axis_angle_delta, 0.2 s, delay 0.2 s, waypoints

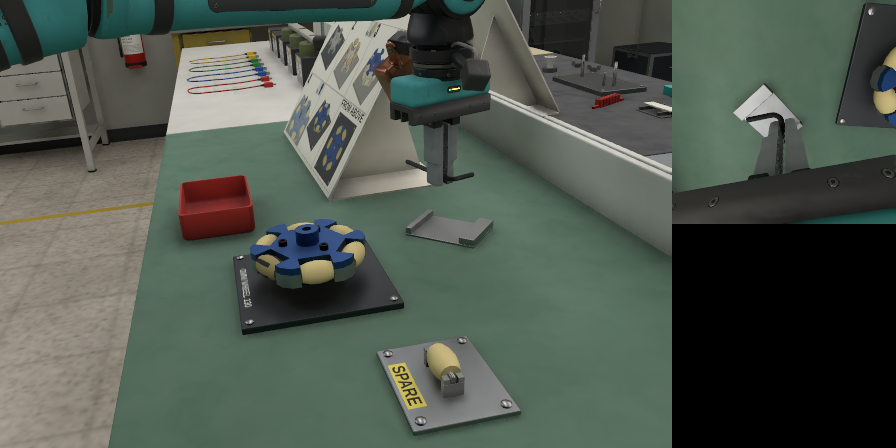R 904 35 942, 0 0 -100, -100 4 0, 5. Camera 441 -515 1194, 45 80 -40, 85 -52 -6

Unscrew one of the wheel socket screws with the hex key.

position: -6.6 1.2 1.9; rotation: 0.04 0.06 -1.00 53.9; gripper: 0.0
